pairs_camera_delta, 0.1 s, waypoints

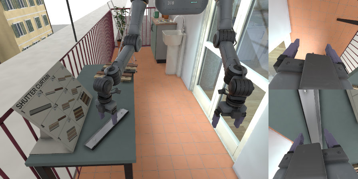R -137 156 825, 3 84 55, -86 -25 44, 73. L 435 166 742, 3 84 55, -100 1 5, 94. Base. Camera 639, -3 -84 -54

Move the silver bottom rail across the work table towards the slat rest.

R: position x=-2 y=+22 z=+11 rotation rx=+0.0 ry=+1.0 rz=+0.7 | L: position x=+1 y=+4 z=+0 rotation rx=-0.2 ry=+0.0 rz=+0.0 | base forward=+0 left=-1 turn_left=+0.0
